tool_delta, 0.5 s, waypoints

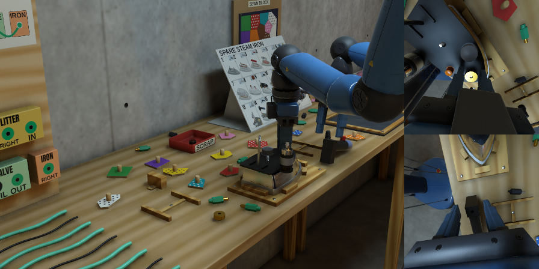R 343 441 1286, -17 96 -20, -76 0 65, 48. L 202 445 1184, 0 100 0, 0 0 100, 31. Base. Camera 536, -1 33 95, 100 2 0

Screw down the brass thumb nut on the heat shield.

R500500500 L500500501500500444484 B500500500
